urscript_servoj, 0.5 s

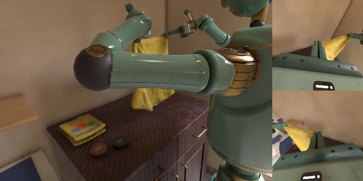R joints 87 54 -51 129 77 -65 -119, 487 -116 470, 77 61 -21, 62 -78 1, 4. L joints 106 63 -74 129 75 -50 -119, 489 137 471, 77 -60 -21, -61 -79 1, 3. Torso joints 401. Base. Camera -78 666 487, 69 -63 -35, -69 -72 -6
servoj([1.5126, 0.9472, -0.8947, 2.2562, 1.3410, -1.1347, -2.0818]) # right
rq_move(246) # right
servoj([1.8479, 1.1028, -1.2912, 2.2483, 1.3126, -0.8673, -2.0689]) # left
rq_move(248) # left
set_torso([0.401])
set_base([0.000, 0.000, 0.0000])

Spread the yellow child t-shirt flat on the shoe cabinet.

servoj([1.6059, 0.9303, -0.8849, 2.1720, 1.4617, -1.1744, -2.1290]) # right
rq_move(249) # right
servoj([1.9262, 1.0570, -1.2703, 2.1647, 1.4496, -0.9181, -2.1335]) # left
rq_move(251) # left
